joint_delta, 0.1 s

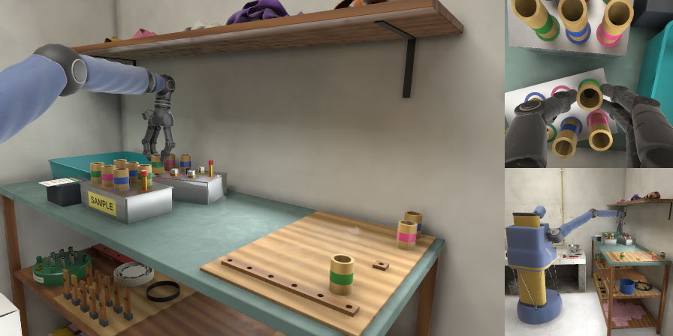R joints -52 147 -22 36 -31 94 86, 800 -880 152, -8 15 -99, 92 39 -2, 35, tips 0 -30 176, 15 28 178, -15 28 178. Torso joints 391. Base. Camera -522 -526 372, 85 -49 -19, -50 -87 2

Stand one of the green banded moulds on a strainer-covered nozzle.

R502500504511493487495485t500512497i500491498m500491497 B500500500
